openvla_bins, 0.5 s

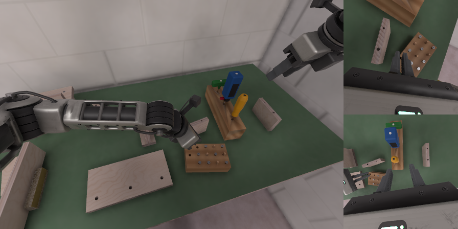R 291 -110 394, -13 30 95, 95 -25 21, 42. L 80 72 500, 51 32 80, 46 68 -57, 6. Base. Head 0 50. Camera 537, 0 -64 -77

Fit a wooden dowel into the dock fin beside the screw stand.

128 128 128 128 128 128 98 94 94 132 128 115 112 1 128 128 128 128 128
